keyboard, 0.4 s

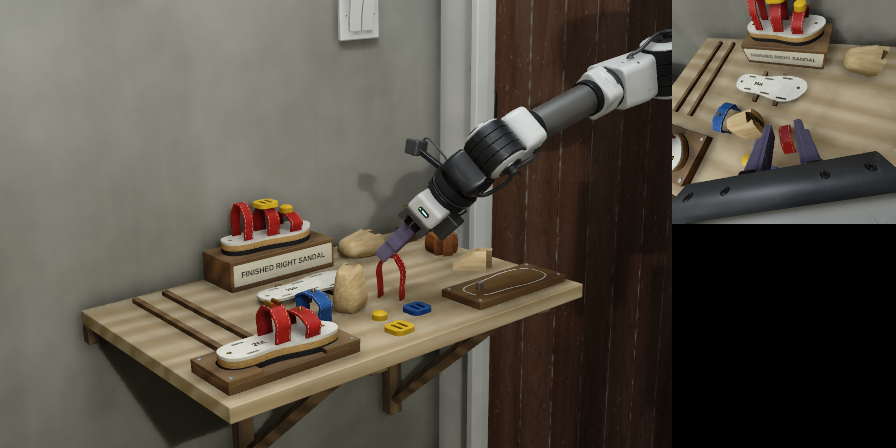R 70 410 1330, -63 72 31, 44 0 90, 28. Base. Camera 1328, -1 27 96, 100 3 0

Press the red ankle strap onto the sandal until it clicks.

> f10 w1
